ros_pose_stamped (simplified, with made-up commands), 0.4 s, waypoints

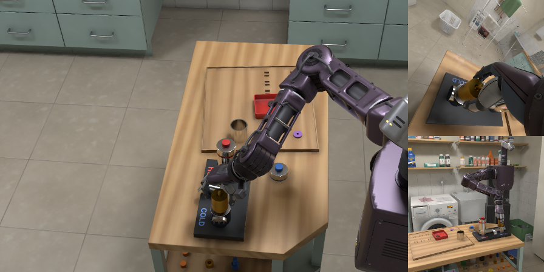R 472 -152 107, -1 1 -100, 99 -14 -1, 51, tips 13 8 104, 20 71 105, 5 71 105, -8 34 55, -18 33 50. Base. Camera 118 745 1319, 27 -64 -72, -94 -34 -6
pose: {position: {x: 0.4718, y: -0.1517, z: 0.1069}, orientation: {x: -0.756, y: -0.655, z: 0.000, w: 0.005}}
gripper: {position: 0.0506}
thumb: {thumb_x: 0.0127, thumb_y: 0.0076, thumb_z: 0.1042}
index: {index_x: 0.0196, index_y: 0.0709, index_z: 0.1053}
middle: {middle_x: 0.0051, middle_y: 0.0708, middle_z: 0.1055}
ring: {ring_x: -0.0084, ring_y: 0.0337, ring_z: 0.0555}
little: {little_x: -0.0184, little_y: 0.0331, little_z: 0.0496}
base: {forward: 0.0000, left: 0.0000, turn_left: 0.000}

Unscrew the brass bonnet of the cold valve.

pose: {position: {x: 0.4723, y: -0.1515, z: 0.1064}, orientation: {x: -0.967, y: -0.255, z: 0.003, w: 0.002}}
gripper: {position: 0.0504}
thumb: {thumb_x: 0.0127, thumb_y: 0.0073, thumb_z: 0.1042}
index: {index_x: 0.0196, index_y: 0.0708, index_z: 0.1053}
middle: {middle_x: 0.0050, middle_y: 0.0716, middle_z: 0.1055}
ring: {ring_x: -0.0084, ring_y: 0.0336, ring_z: 0.0555}
little: {little_x: -0.0182, little_y: 0.0331, little_z: 0.0497}
base: {forward: 0.0000, left: -0.0001, turn_left: 0.000}
